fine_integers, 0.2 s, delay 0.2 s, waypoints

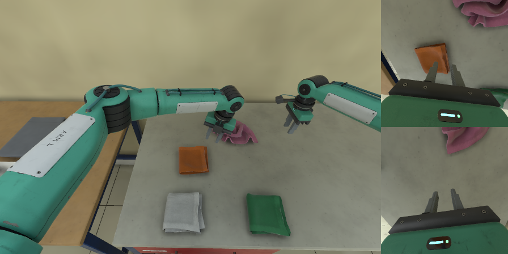R 655 -438 941, 0 -1 -100, 100 1 0, 32. L 603 -97 933, 1 20 -98, -32 -93 -19, 34. Base. Head 0 46. Camera 137 -3 1484, 69 0 -72, 0 -100 0
65509,-43817,94140,22079,22269,-140,3237,60338,-9680,93337,-29052,4732,377,3355,0,0,0,-15,7989

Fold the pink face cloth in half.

65468,-43786,94176,22146,22356,-213,3237,64540,-8487,94337,-29263,8909,462,3355,-84,0,4,-15,7991
